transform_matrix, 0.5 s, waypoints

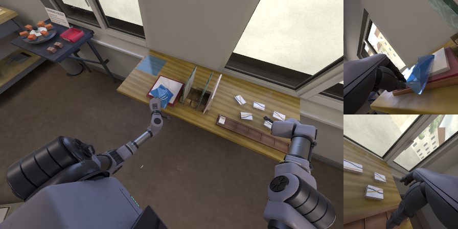R 806 -288 150, 24 -27 -93, 88 -34 32, 96, tips 15 -12 123, 26 105 124, 5 106 125, -16 106 122, -40 102 103. L 469 434 53, 44 53 -72, -48 -54 -69, 0, tips 13 -39 126, 21 -49 125, 5 -44 73, -11 -40 65, -27 -37 58. Base. Camera 204 42 797, 31 29 -91, 68 -73 0
right matrix: 0.403 0.884 0.237 0.806 0.902 -0.340 -0.266 -0.288 -0.155 0.321 -0.934 0.150; gripper: 0.096; thumb: 0.015 -0.012 0.123; index: 0.026 0.105 0.124; middle: 0.005 0.106 0.125; ring: -0.016 0.106 0.122; little: -0.040 0.102 0.103
left matrix: 0.761 -0.480 0.437 0.469 -0.648 -0.543 0.534 0.434 -0.019 -0.690 -0.724 0.053; gripper: 0.000; thumb: 0.013 -0.039 0.126; index: 0.021 -0.049 0.125; middle: 0.005 -0.044 0.073; ring: -0.011 -0.040 0.065; little: -0.027 -0.037 0.058
base: 0.000 0.000 0.000

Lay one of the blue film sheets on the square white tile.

right matrix: 0.393 0.889 0.233 0.806 0.906 -0.333 -0.260 -0.288 -0.154 0.313 -0.937 0.151
left matrix: 0.768 -0.595 0.237 0.488 -0.617 -0.587 0.524 0.443 -0.173 -0.549 -0.818 0.125; thumb: 0.015 -0.048 0.123; index: 0.020 -0.043 0.123; middle: 0.005 -0.044 0.071; ring: -0.011 -0.040 0.063; little: -0.027 -0.038 0.056
